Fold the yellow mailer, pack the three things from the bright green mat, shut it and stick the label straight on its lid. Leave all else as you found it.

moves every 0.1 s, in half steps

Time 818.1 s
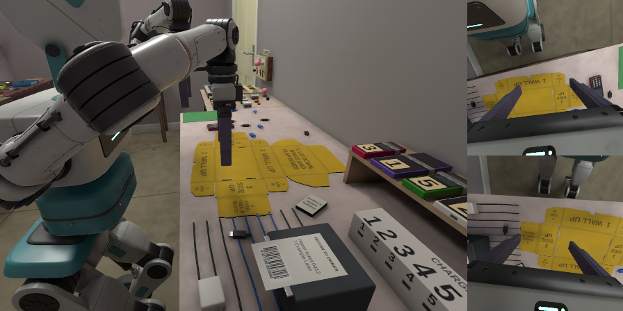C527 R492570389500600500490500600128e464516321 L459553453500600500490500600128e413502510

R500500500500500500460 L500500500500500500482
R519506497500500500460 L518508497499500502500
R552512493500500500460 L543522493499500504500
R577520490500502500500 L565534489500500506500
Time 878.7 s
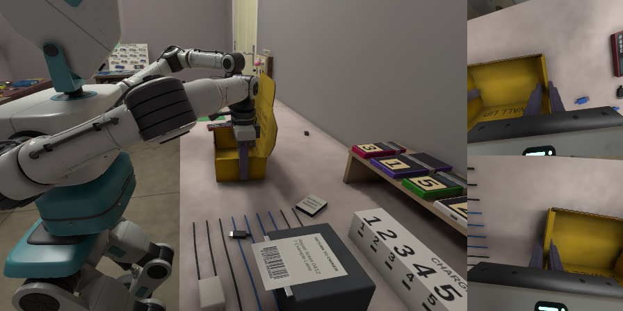C527 R505600405500600500491500600010e473527338 L500591463501600499491501600017e440525509

hold
hold
L502532507
L502534507
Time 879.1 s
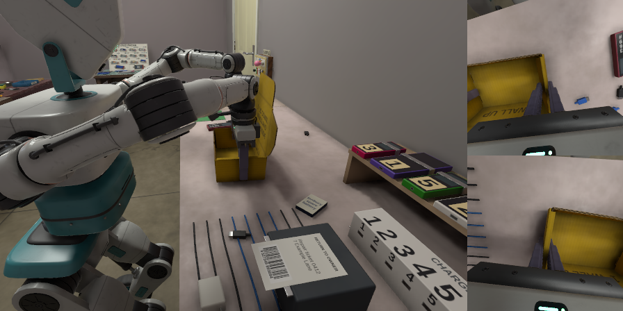C527 R505600405500600500491500600010e473527338 L500591463501600499491501600016e440525509

hold
L503534505
L503534505
hold
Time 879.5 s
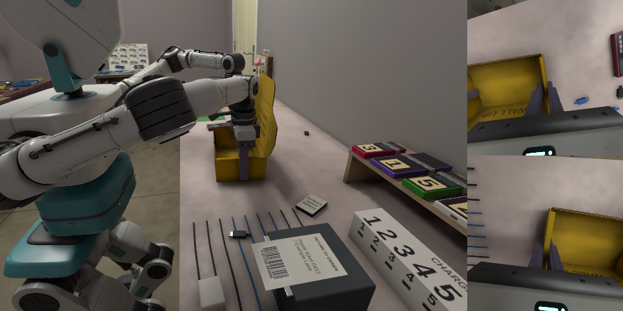C527 R505600405500600500491500600010e473527338 L500592463501600500491501600014e440525510

hold
hold
hold
L503534503
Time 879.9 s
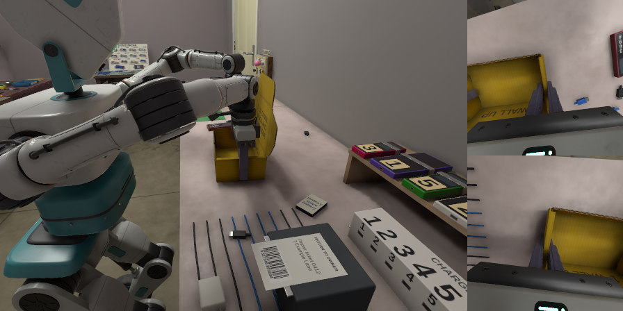C527 R505600405500600500491500600010e473527338 L500592463501600500491500600012e440525510

L503536503
hold
hold
hold
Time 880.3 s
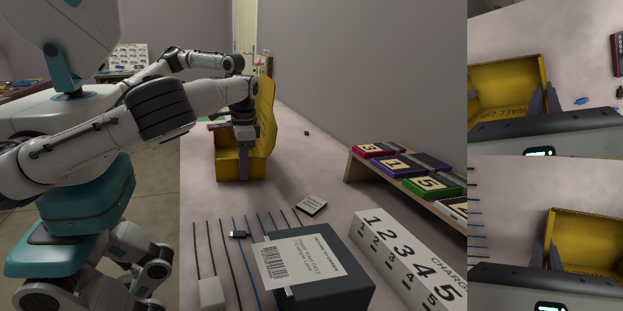C527 R505600405500600500491500600010e473527338 L500592464501600500491500600010e440525510

hold
hold
hold
hold
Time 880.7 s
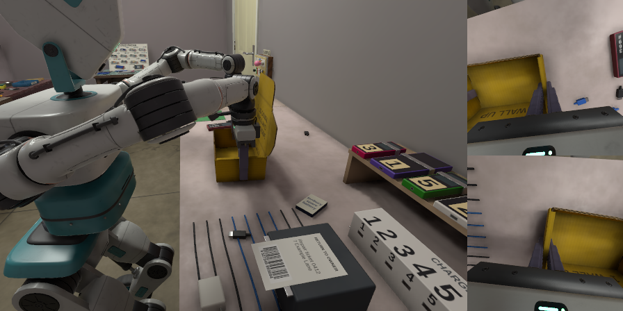C527 R505600405500600500491500600010e473527338 L500592464501600500491500600009e440525510

hold
R504504501500500500500
hold
hold
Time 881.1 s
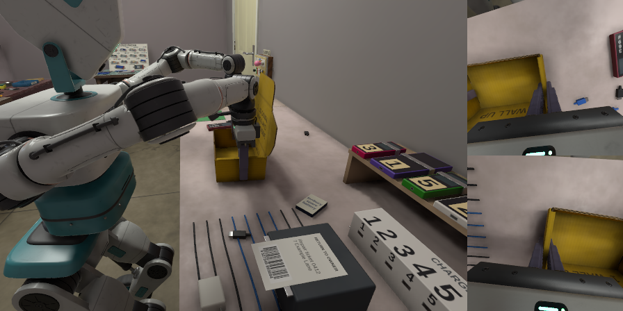C527 R505600405500600500491500600010e473527338 L500592464501600500491500600009e440525510

hold
R504504499500500500512 L502538499499500502506
R504500499 L502544499
R501478496 L502550499
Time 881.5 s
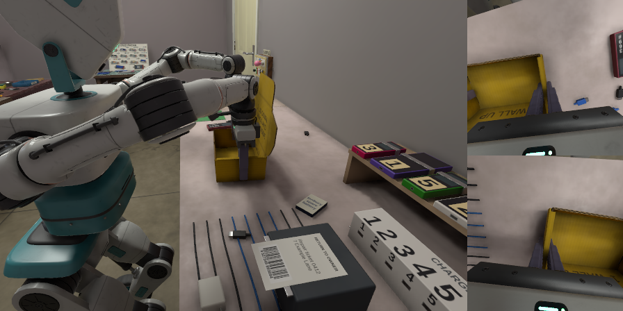C527 R505600405500600500491500600010e473527338 L500593464501600500491500600010e440525510

R499450496 L502554499499500502506
R499420498 L499546502
R495412505 L500534500
R489422526508500500500 L500528500
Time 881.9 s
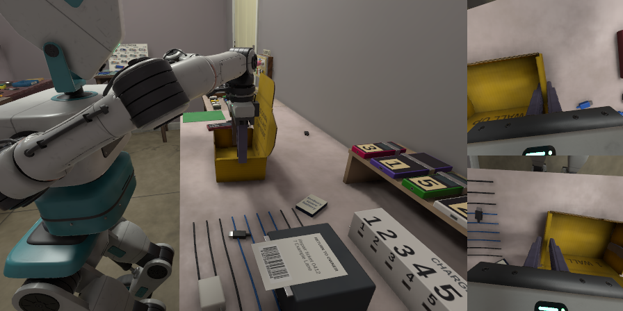C527 R504582405501600501491499600022e470521338 L500598464501600501491500600010e441527510

R486440550517502498500
R480466573526504497500e491484502
R475488591531504494500
R474498595533504493500
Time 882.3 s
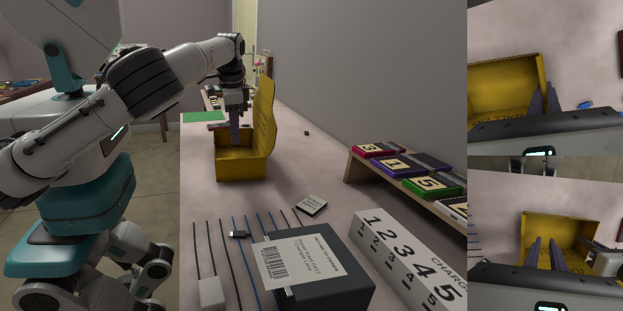C527 R499575422505598521493479598022e468518339 L500598464501600500491500600010e441528510

R475498597535502495500
R475496597535502495500
R474496596535504495500
R474496595535504495500e502504507
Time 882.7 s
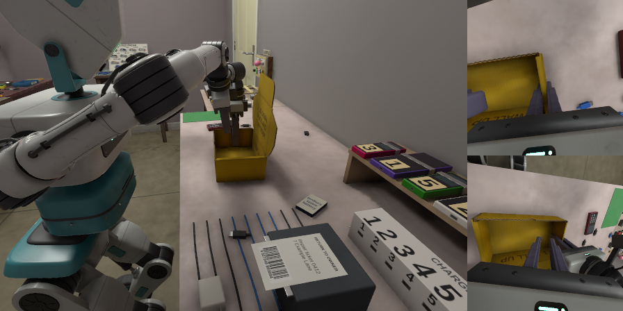C527 R492574444510589545494455589022e470520340 L500599464501600500491500600010e441528510

R474496595535504493500e501502513
R475496593535502493500e502504517
R476502587532502496500
R486518558521502498500
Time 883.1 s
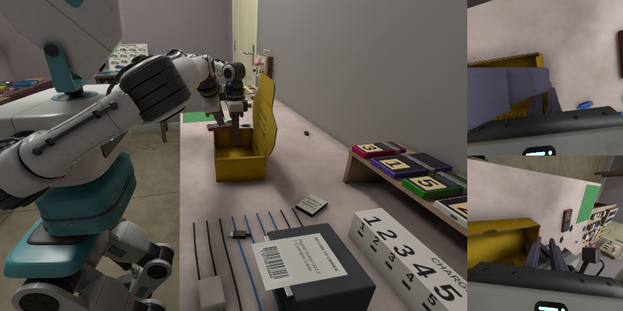C527 R487574463514575565494435576022e470521344 L500599464501600500491500600010e441528510

R495532528511502499500
R500524508504500499500
hold
hold
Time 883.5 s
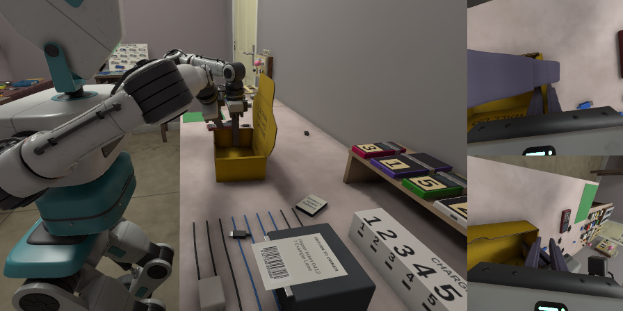C527 R486577465515572567494433574022e470522345 L500599464501600500491500600010e441528510

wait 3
R500502500
R500500500
hold
hold
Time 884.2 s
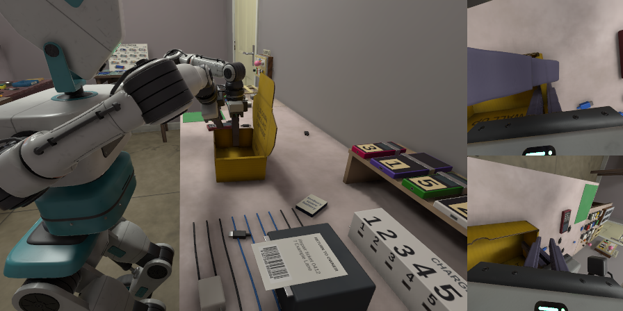C527 R486577465515573567494433574022e470522345 L500599464501600500491500600010e441528510

hold
R501512502 L498514501499500502507
R501524502 L498510501
R500528500
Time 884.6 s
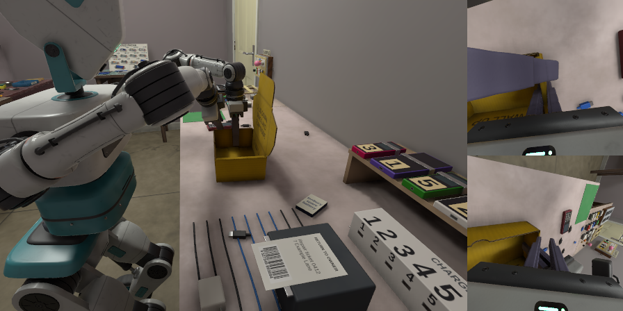C527 R486579465515572568494432573021e471522345 L500599464501600500491500600010e441528510

R501532498
R500542500
R500550500
R500550500 L498508499499500502507
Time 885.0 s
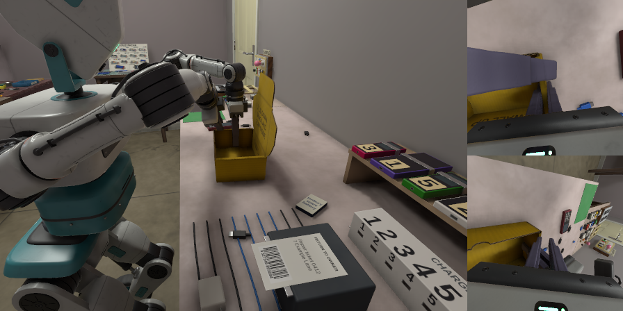C527 R486580465516570569493431572019e471523344 L500599464500600500491500600011e441528511

L500506500499500502507
hold
hold
hold
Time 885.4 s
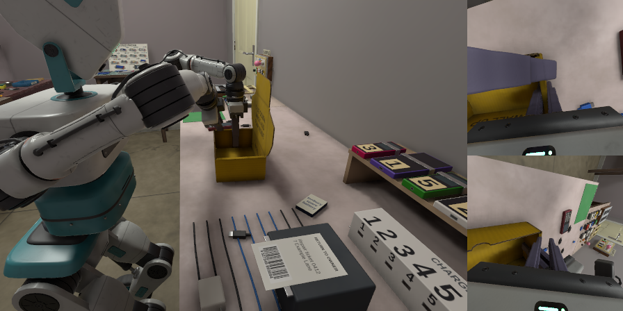C527 R486580465516570570493431572019e471523344 L500600464500600500492500600010e441528510

L501502502
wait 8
R500508500491500502540 L501502502500500500540
R501476496491500502540 L501502502500500500540
R501450482495504503540 L501502502500500500540
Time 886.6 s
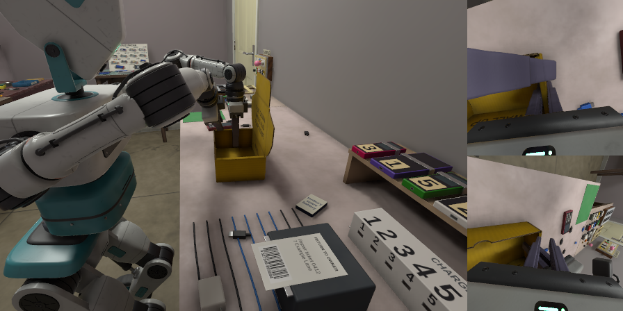C527 R486578465514573567494433574022e471523345 L500600464500600500492500600022e441528511

R501438457496510505540 L502502501500500500540
R501466428495516509527 L501500498500500500534
R503496407494520513500e484478429 L501496498
R503510397491522516500 L501470498
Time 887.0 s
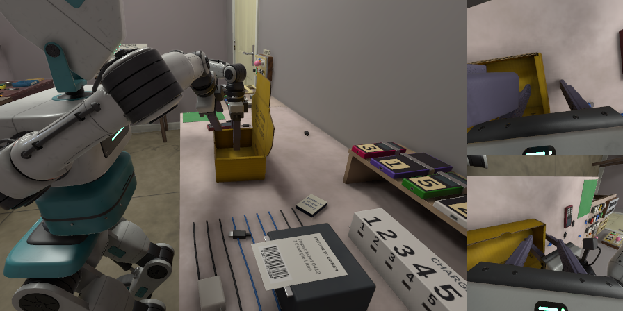C527 R486570450517576563507436576065e467517333 L500599464500600500492500600078e441528510

R501512397491524516500 L499438498
R501514397491524516500 L498418499
R503512397491522516500 L498414506e489466489
R503510399491522516500 L490434528502498501500
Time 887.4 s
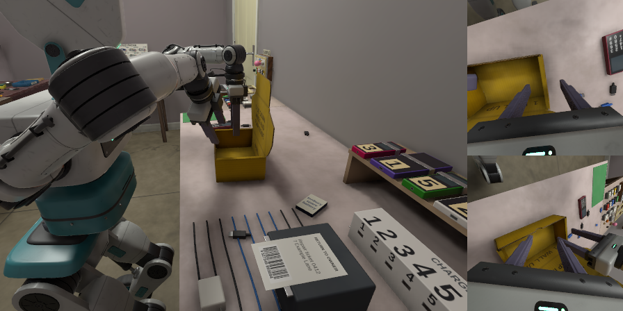C527 R487573427518582555529442576065e463517315 L500583464500600499492501600078e439522509

R501512399491522516500e467502431 L483462555502494501500
R501512399491522516500 L477490577500492500500
R501510397491524516500 L474508588500490500500
R503512397491524516500 L473516592500490500500e451522549
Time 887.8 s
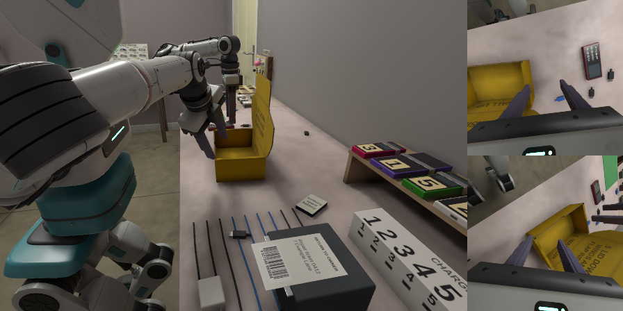C527 R487575404517586547549451572065e455519299 L495579480500600500486500599078e431524517

R503512397491522516500 L471514592502492501500e451520543
R501512397489522516500 L471514592502492501500e452524539
R501510397489522516500 L473514592500492500500e453526535
R503510397491522516500 L473514592500490500500
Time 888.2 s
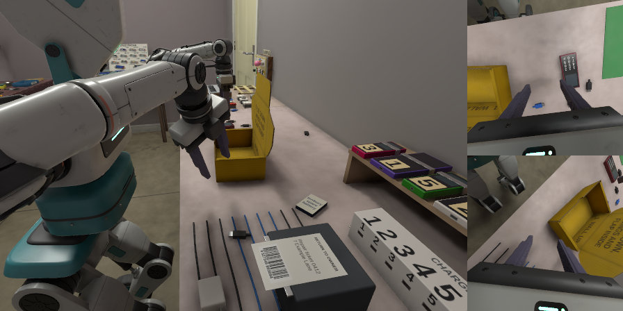C527 R487577381514591539566462565065e447524286 L489582501500600499480501598078e419529526

R503510397491524516500 L473514590502490501500
R503510397492524514500e459522460 L476512579502492501500
R503510397490522514500e460520464 L478510565501494502500
R503510397489522516500e467524470 L488506536
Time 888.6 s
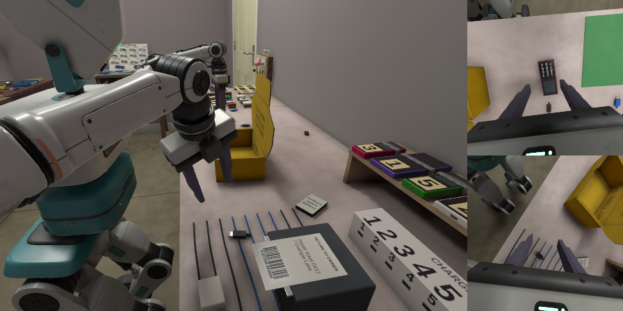C527 R488579358509594532580474554065e438530277 L483584518500600500473500596078e411535531

R506512396491524516500e470526475
R506512396491524516500
R503510397489522516500 L500498500
R503510397489522516500
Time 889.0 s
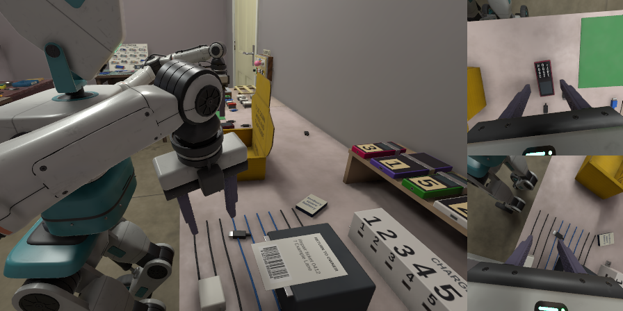C527 R488582335502597526591488539065e431537271 L483585520499600500473500596078e411535531

R503510397492522514500
R503510407492520512500
R502508426493518511500e489504495
R503504459494510507500
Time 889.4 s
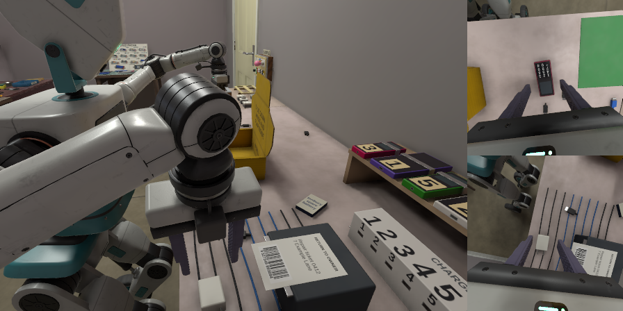C527 R488584315496598522597499525065e427541269 L483584520499600500473500596078e411535531

R501500488
hold
hold
hold
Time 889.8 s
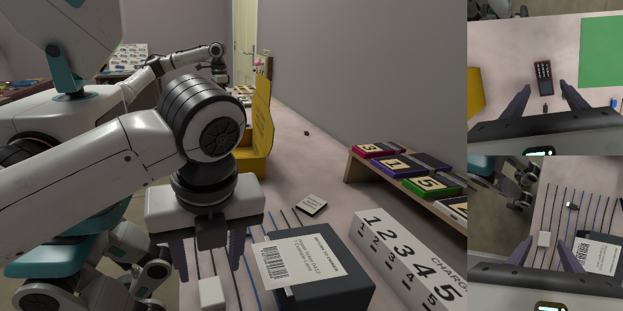C527 R489584313495598520597500524065e427540269 L483585520499600500473500596078e411535531

hold
R500498500 L498500499
hold
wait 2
L498526499500500500491
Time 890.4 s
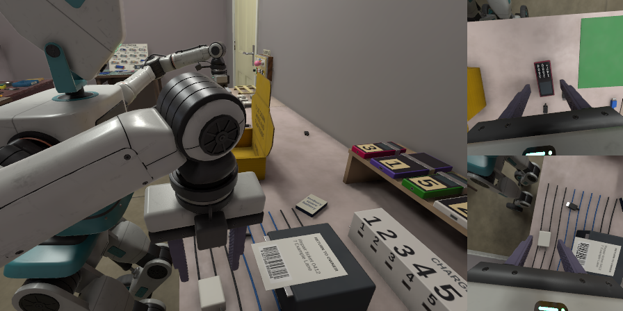C527 R489583313495598520597500524065e427540269 L483584519499600500473500596078e411535531

L498554499
L498562499
L499556498
L501546498
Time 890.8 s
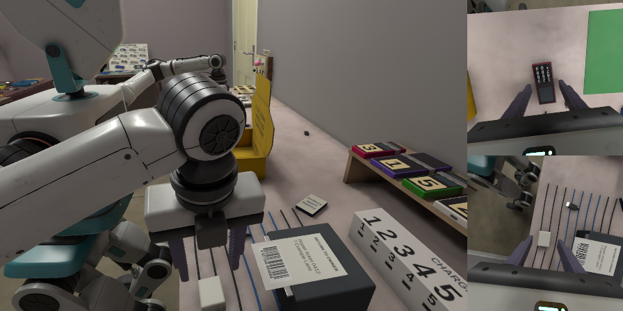C527 R489583313495598520597500524065e427540269 L482597519499600500473500596069e410540533

L500538500e495506503
L500522500
L500506500
hold
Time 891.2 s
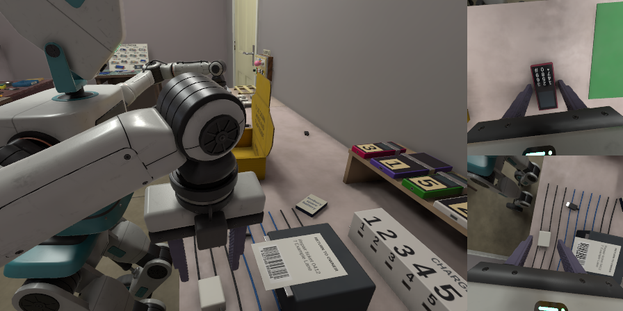C527 R489583313495598520597500524065e427540269 L482602519499600500473500596069e409541533

hold
L500498500500500500460
L500498500500500500460
L500500500500500500460
L500500500500500500460
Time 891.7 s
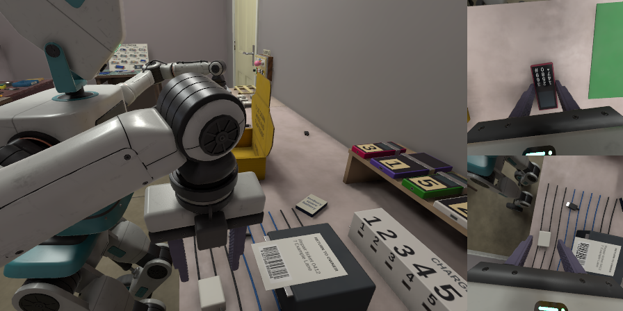C527 R489583313495598520597500524065e427540269 L482602519500600500473500596052e409541533

L500500500500500500490
L500500500500500500490
L500500500500500500490
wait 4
L501468498
L502436492
L511434459500504500500
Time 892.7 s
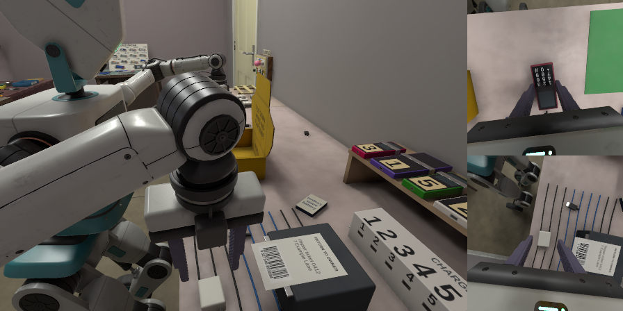C527 R489583313495598520597500524065e427540269 L483593517500600500473500596052e410539533

L518446428500506500500
L522456413500508500500e538458473
L523460409500508500500
L523462407500506500500
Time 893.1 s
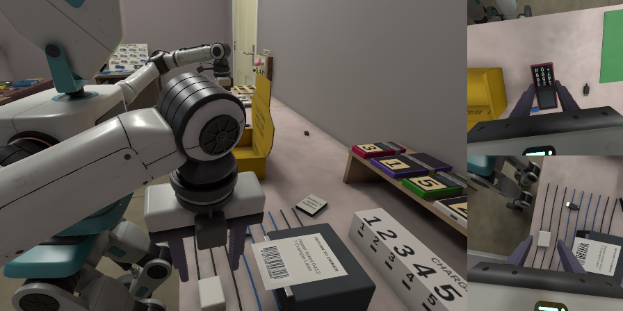C527 R489583313495598520597500524065e427540269 L488583498500600501479499598052e418530527

L523466407498506499500
L523472407498508499500e545466458
L525478403498508499500e546466454
L525484401498508499500e549472451
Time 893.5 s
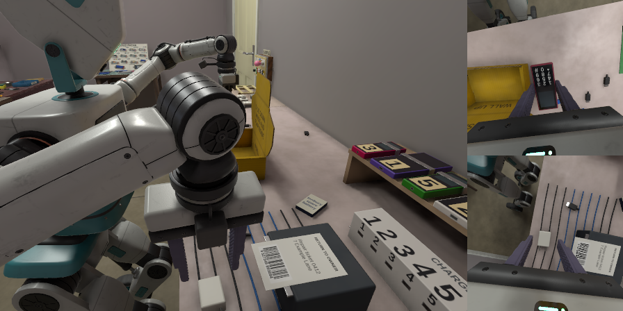C527 R489583313495598520597500524065e427540269 L493577476500600500485500599052e429523517

L525492401500508500500e550480447
L525498403500506500500e549482443
L525500403498506499500e545484442
L521500415499506498500e538488444
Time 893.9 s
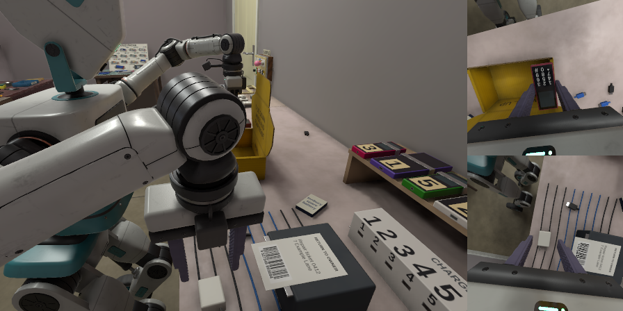C527 R489583313495598520597500524065e427540269 L498577455499600501490499599052e441518504

L517500430499506498500e532494453
L511500461e518498474
L503500488
hold
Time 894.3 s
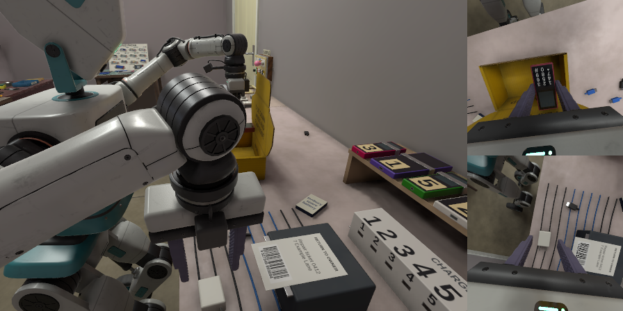C527 R489583313495598520597500524065e427540269 L500577447500600500492500600052e445517498

hold
L502526501
L502554501
R500500500 L501568502
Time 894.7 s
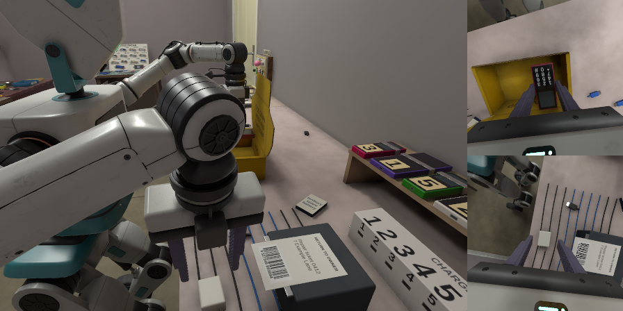C527 R489583313495598520597500524065e427540269 L500585448500600500492500600052e446520499

L499568502e508520508
L500564500
L500556500500500500500
L500542500
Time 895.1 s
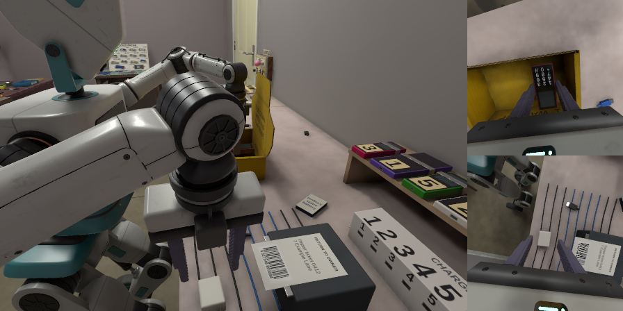C527 R489583313495598520597500524065e427540269 L500598448500600500492500600052e447525501

L500528500
L500514500
hold
hold
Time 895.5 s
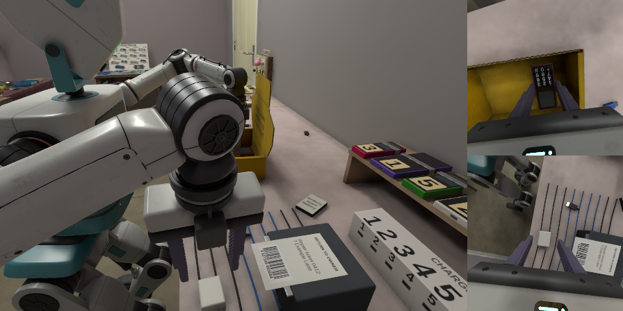C527 R488583313495598520597500524065e427540269 L500601448500600500492500600052e448527501

R500530500500500500491 L500500500500500500513
R500558500
R501560498
R500550500
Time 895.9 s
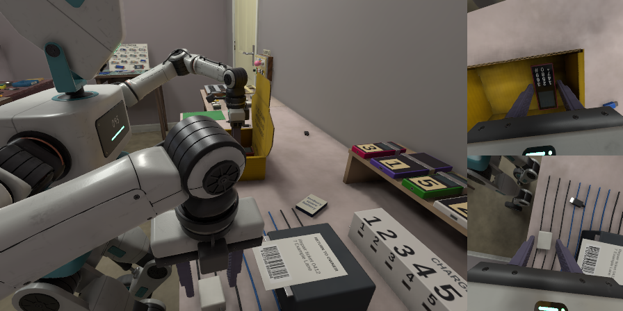C527 R489594313495598520597500524056e426544268 L500601448500600500492500600065e448527501

R500544500
R500538500
R500522500
R500508500
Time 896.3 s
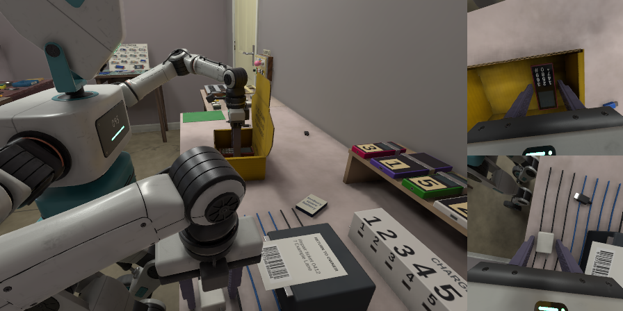C527 R489601313495598520597500524056e425546267 L500601448500600500492500600065e448527501

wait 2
R500498500500500500460
R500498500500500500460
R500500500500500500460
hold
